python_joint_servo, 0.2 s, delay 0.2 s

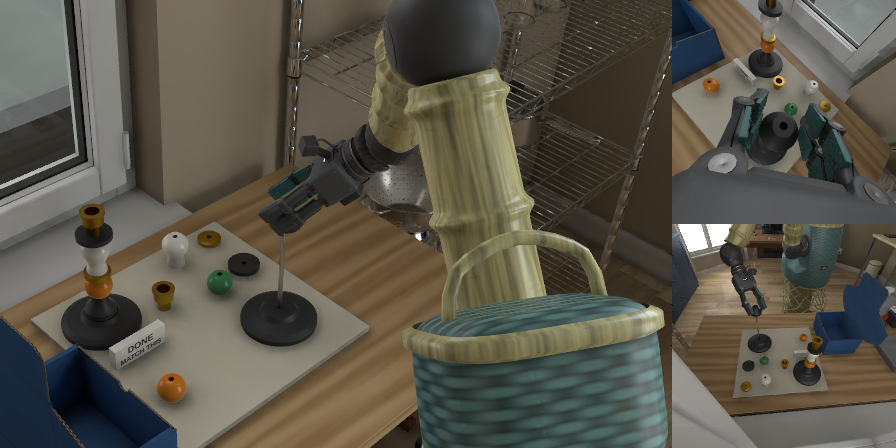R joints 153 11 -48 113 79 -54 54, 644 -597 252, 66 24 -71, 35 -94 1, 51. Torso joints 506. Camera -18 499 1191, 37 -71 -60, -86 -50 7
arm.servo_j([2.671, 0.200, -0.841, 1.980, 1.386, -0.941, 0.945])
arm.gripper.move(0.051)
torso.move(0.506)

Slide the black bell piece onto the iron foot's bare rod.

arm.servo_j([2.664, 0.213, -0.829, 1.982, 1.402, -0.927, 0.926])
arm.gripper.move(0.041)
